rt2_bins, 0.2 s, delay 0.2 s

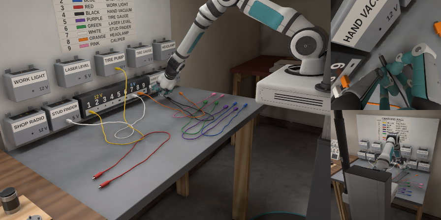R 791 -2 51, 61 -18 -77, -74 22 -63, 14, tips 0 28 100, 25 -9 109, 9 2 142, -8 1 141, -25 -9 109. Base. Camera -190 1130 526, 60 -71 -36, -78 -63 -5

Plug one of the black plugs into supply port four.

0 128 128 128 128 128 128 255 128 128 128 128 128 128 128 128 128 128 128 128 128 128 128 128 128 128
